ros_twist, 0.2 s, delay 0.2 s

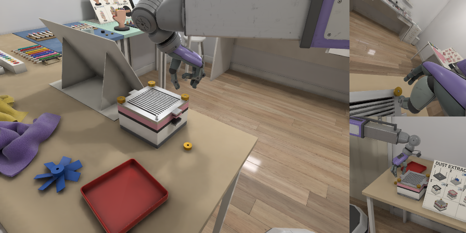R 657 -13 917, 0 0 -100, -65 -76 0, 37, tips 14 21 122, 24 73 123, 7 73 123, -9 31 78, -18 32 70. Base. Camera 392 517 1216, 40 -71 -58, -85 -52 5

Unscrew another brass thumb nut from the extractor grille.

twist: {linear: {x: 0.000, y: 0.000, z: 0.000}, angular: {x: 0.00, y: 0.01, z: -0.02}}
gripper: {position: 0.038}
thumb: {thumb_x: 0.000, thumb_y: 0.000, thumb_z: 0.000}
index: {index_x: 0.000, index_y: 0.000, index_z: 0.000}
middle: {middle_x: 0.000, middle_y: 0.000, middle_z: 0.000}
ring: {ring_x: 0.000, ring_y: 0.000, ring_z: 0.000}
little: {little_x: 0.000, little_y: 0.000, little_z: 0.000}
cmd_vel: {linear: {x: 0.000, y: 0.000}, angular: {z: 0.00}}
